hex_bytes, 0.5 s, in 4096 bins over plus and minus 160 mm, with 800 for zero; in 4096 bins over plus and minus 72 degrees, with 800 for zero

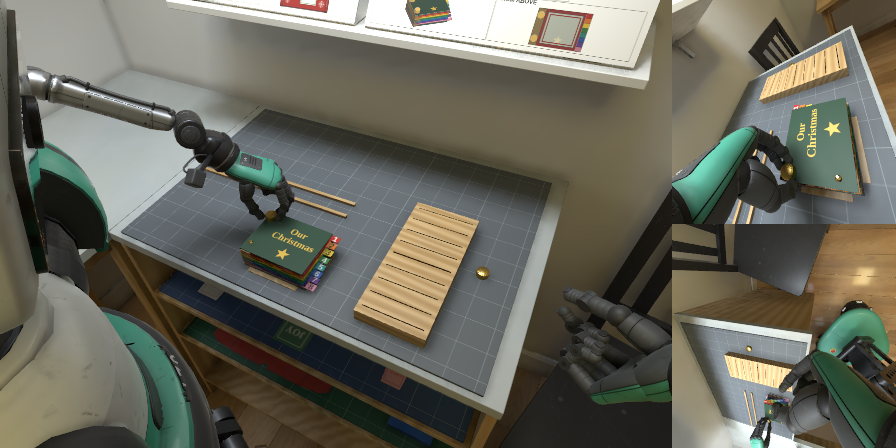R 239 430 279, -43 13 90, 9 99 -10, 6, tips 15 32 124, 15 63 126, 7 44 74, -10 40 66, -21 39 60. L -164 596 625, 0 100 0, -100 0 -7, 20, tips 15 -29 124, 24 -65 125, 6 -64 125, -10 -40 66, -21 -39 59. Base. Camera 667, -4 71 70, 100 6 0

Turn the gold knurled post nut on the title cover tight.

800800800800800800EED8008008008008008008008008008008008008008008007FA7F27F77FC7FFD20FD78067AF7EA7FF8397F37FB8317F58018017C18088047D4800800800
